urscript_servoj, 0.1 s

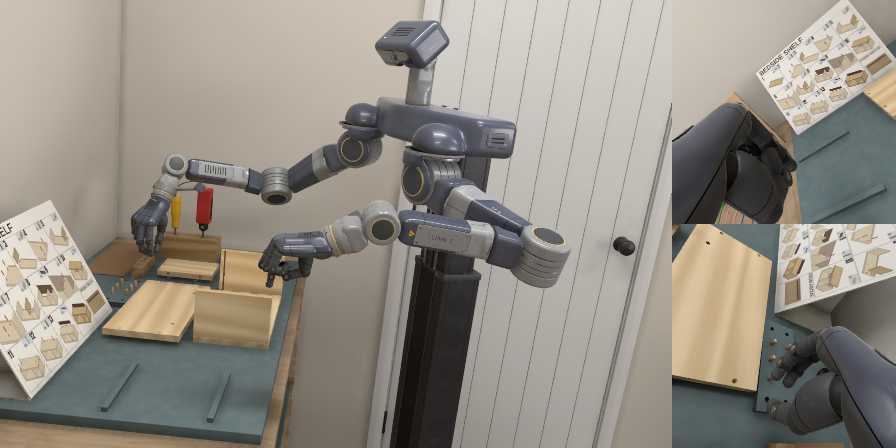R joints 44 61 -57 55 77 -74 -53, 611 -291 128, -1 0 -100, 64 77 0, 19, tips 15 30 125, 24 64 126, 6 64 125, -10 40 66, -21 39 59. L joints 105 74 -93 121 82 -34 -8, 443 310 256, 39 -14 -91, -86 31 -42, 0, tips 21 -44 80, 18 -48 125, 6 -44 74, -10 -40 66, -22 -39 60. Torso joints 684. Base. Camera 749 1420 678, -34 -90 -25, -94 33 10
servoj([0.7709, 1.0658, -0.9954, 0.9593, 1.3406, -1.2846, -0.9321]) # right
rq_move(205) # right
set_thumb([0.015, 0.030, 0.125]) # right
set_index([0.024, 0.064, 0.126]) # right
set_middle([0.006, 0.064, 0.125]) # right
set_ring([-0.010, 0.040, 0.066]) # right
set_little([-0.021, 0.039, 0.059]) # right
servoj([1.8400, 1.2943, -1.6220, 2.1065, 1.4364, -0.5960, -0.1474]) # left
rq_move(255) # left
set_thumb([0.021, -0.044, 0.080]) # left
set_index([0.018, -0.048, 0.125]) # left
set_middle([0.006, -0.044, 0.074]) # left
set_ring([-0.010, -0.040, 0.066]) # left
set_little([-0.022, -0.039, 0.060]) # left
set_torso([0.684])
set_base([0.000, 0.000, 0.0000])

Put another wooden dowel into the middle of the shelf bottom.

servoj([0.6709, 1.0344, -1.0198, 0.9400, 1.2303, -1.1206, -0.7161]) # right
rq_move(203) # right
set_middle([0.006, 0.064, 0.126]) # right
servoj([1.8403, 1.2921, -1.6245, 2.1050, 1.4358, -0.5946, -0.1497]) # left
set_index([0.017, -0.048, 0.124]) # left
set_middle([0.006, -0.044, 0.075]) # left
set_base([0.000, 0.000, -0.0001])
